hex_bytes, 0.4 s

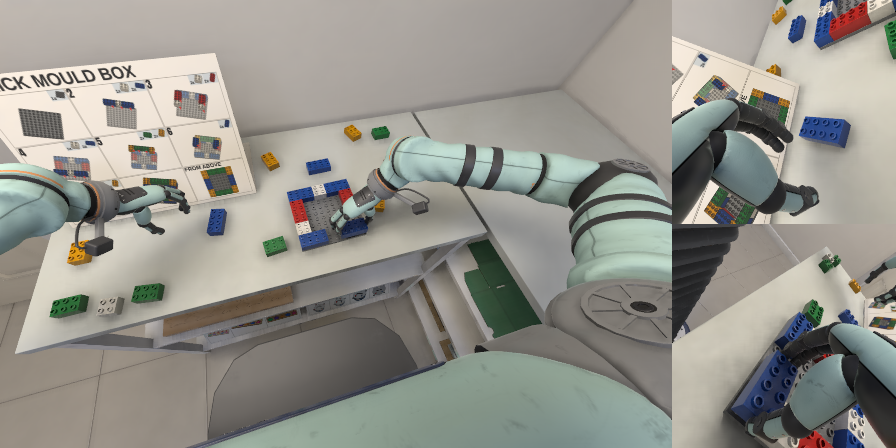R 60 496 273, 0 100 0, -95 0 -31, 58, tips 13 5 105, 20 75 105, 5 75 105. L -317 442 250, 0 100 0, -50 0 -87, 46, tips 13 -10 104, 20 -69 105, 6 -69 106. Base. Head -15 53. Camera 529, 4 87 49, 100 -4 0

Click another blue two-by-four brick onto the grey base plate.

8028008388008008007888008008008008008008008008008008008008008008006B7800800800800800800800800800800800800800800
